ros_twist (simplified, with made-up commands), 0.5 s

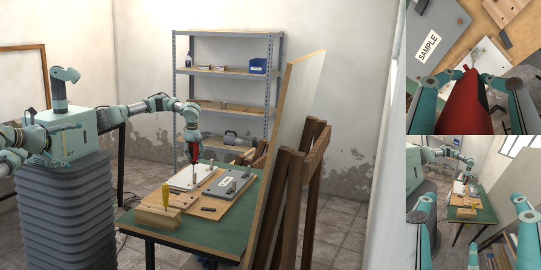R 374 -300 462, 19 94 -29, 95 -25 -17, 142, tips 0 -82 147, 71 41 147, -71 41 147. L 435 461 178, 1 4 -100, -23 -97 -4, 38, tips 0 22 145, 28 -14 145, -23 -15 145. Base. Camera 1343 -1160 859, -44 85 -29, 88 47 1

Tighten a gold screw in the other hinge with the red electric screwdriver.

right_twist: {linear: {x: 0.000, y: 0.000, z: 0.000}, angular: {x: 0.00, y: 0.00, z: 0.00}}
right_gripper: {position: 0.142}
right_thumb: {thumb_x: 0.000, thumb_y: 0.000, thumb_z: 0.000}
right_index: {index_x: 0.000, index_y: 0.000, index_z: 0.000}
right_middle: {middle_x: 0.000, middle_y: 0.000, middle_z: 0.000}
left_twist: {linear: {x: -0.005, y: 0.081, z: 0.018}, angular: {x: 0.00, y: 0.00, z: -0.08}}
left_gripper: {position: 0.023}
left_thumb: {thumb_x: 0.000, thumb_y: 0.000, thumb_z: 0.000}
left_index: {index_x: 0.000, index_y: 0.000, index_z: 0.000}
left_middle: {middle_x: -0.001, middle_y: 0.002, middle_z: 0.000}
cmd_vel: {linear: {x: 0.000, y: 0.000}, angular: {z: 0.000}}
